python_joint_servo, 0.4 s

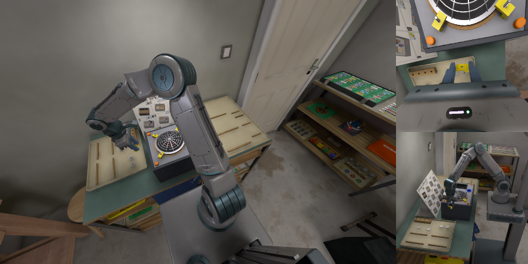R joints -3 37 46 103 -40 67 -17, 469 246 1035, 2 -24 -97, -99 10 -4, 31. Torso joints 592. Base. Camera -7 118 1599, 58 -27 -77, -42 -91 0
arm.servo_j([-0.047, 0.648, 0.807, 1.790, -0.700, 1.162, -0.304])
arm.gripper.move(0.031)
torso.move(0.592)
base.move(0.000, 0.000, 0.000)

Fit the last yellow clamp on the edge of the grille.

arm.servo_j([-0.040, 0.523, 0.788, 1.918, -0.729, 1.418, -0.325])
arm.gripper.move(0.000)
